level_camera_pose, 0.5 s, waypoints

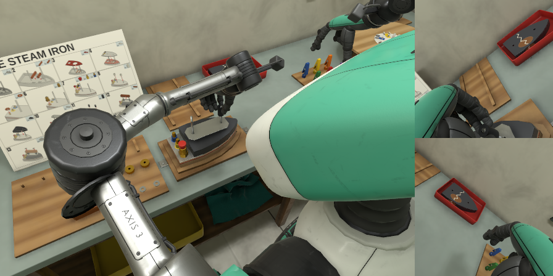R 322 413 652, 0 100 1, -45 -1 89, 96, tips 15 -12 123, 24 106 124, 6 106 125, -10 40 66, -21 40 59. L 29 514 570, -1 100 4, 46 4 -89, 9, tips 15 -35 124, 21 -59 125, 4 -58 125, -13 -54 122, -28 -56 110. Base. Camera 655, -1 75 67, 100 2 0
R580603413500600501455499589096t500500500i500500500m500500500r500500500l500500500 L507628393499600504546504411009t500500500i500500500m500500500r500500500l500500500 B500500500

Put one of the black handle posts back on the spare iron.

Rt501499500 L507637393499600504546504411000t501491497i499505498m500503498l500499500
